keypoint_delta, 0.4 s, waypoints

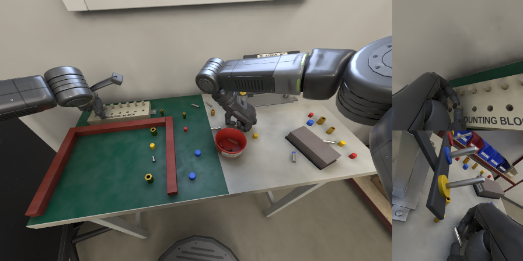R 144 410 359, 0 100 0, 98 0 -22, 9, tips 17 29 107, 18 62 107, 7 43 74, -10 41 66, -21 39 60. L -346 376 401, -7 99 8, 57 10 -81, 0, tips 17 -35 106, 19 -55 108, 6 -45 63, -10 -43 56, -22 -42 51. Base. Camera 405, -1 76 64, 100 2 0

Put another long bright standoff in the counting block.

R500502500508500498492500501t500506500i500493501m500500500r500500499l500500500 L500499500505501492495500506t500506500i499492499m500501504r501502502l500501501 B500500500
